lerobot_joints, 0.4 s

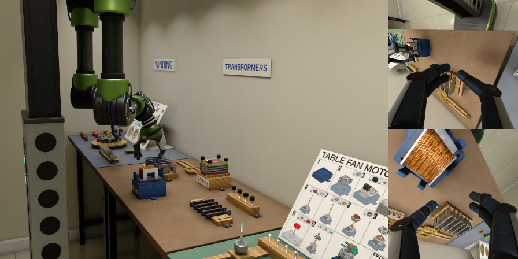R joints -60 -10 104 -31 -87 -78, 288 72 953, -2 27 -96, -80 58 18, 61, tips 0 -40 146, 12 38 147, -12 38 147. L joints 59 -10 108 0 -98 -149, 244 402 992, 0 -64 -77, 0 77 -64, 13, tips 0 16 145, 12 -14 146, -12 -14 146. Torso joints 833. Base. Camera -216 -1375 1340, 44 88 -17, 90 -44 2
{"right_j1.pos": -60.3, "right_j2.pos": -10.4, "right_j3.pos": 103.7, "right_j4.pos": -30.9, "right_j5.pos": -86.7, "right_j6.pos": -78.4, "right_grip.pos": 49, "right_thumb_x.pos": 0.0, "right_thumb_y.pos": -40.3, "right_thumb_z.pos": 145.6, "right_index_x.pos": 11.5, "right_index_y.pos": 38.4, "right_index_z.pos": 146.5, "right_middle_x.pos": -11.5, "right_middle_y.pos": 38.1, "right_middle_z.pos": 146.6, "left_j1.pos": 58.8, "left_j2.pos": -10.2, "left_j3.pos": 108.1, "left_j4.pos": 0.0, "left_j5.pos": -97.9, "left_j6.pos": -148.8, "left_grip.pos": 10, "left_thumb_x.pos": 0.0, "left_thumb_y.pos": 15.6, "left_thumb_z.pos": 145.0, "left_index_x.pos": 11.5, "left_index_y.pos": -14.0, "left_index_z.pos": 146.3, "left_middle_x.pos": -11.5, "left_middle_y.pos": -14.2, "left_middle_z.pos": 146.5, "t1.pos": 832.6, "forward.pos": 0.0, "left.pos": 0.0, "turn_left.pos": 0.0}

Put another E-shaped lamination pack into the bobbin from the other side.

{"right_j1.pos": -54.5, "right_j2.pos": -14.3, "right_j3.pos": 106.5, "right_j4.pos": -16.4, "right_j5.pos": -84.2, "right_j6.pos": -36.2, "right_grip.pos": 20, "right_thumb_x.pos": 0.0, "right_thumb_y.pos": -21.0, "right_thumb_z.pos": 145.7, "right_index_x.pos": 11.5, "right_index_y.pos": 19.3, "right_index_z.pos": 146.5, "right_middle_x.pos": -11.5, "right_middle_y.pos": 19.1, "right_middle_z.pos": 146.7, "left_j1.pos": 58.8, "left_j2.pos": -10.2, "left_j3.pos": 108.1, "left_j4.pos": 0.0, "left_j5.pos": -97.9, "left_j6.pos": -148.8, "left_grip.pos": 10, "left_thumb_x.pos": 0.0, "left_thumb_y.pos": 14.9, "left_thumb_z.pos": 145.1, "left_index_x.pos": 11.5, "left_index_y.pos": -13.5, "left_index_z.pos": 146.3, "left_middle_x.pos": -11.5, "left_middle_y.pos": -14.5, "left_middle_z.pos": 146.6, "t1.pos": 832.6, "forward.pos": 0.0, "left.pos": 0.0, "turn_left.pos": 0.0}
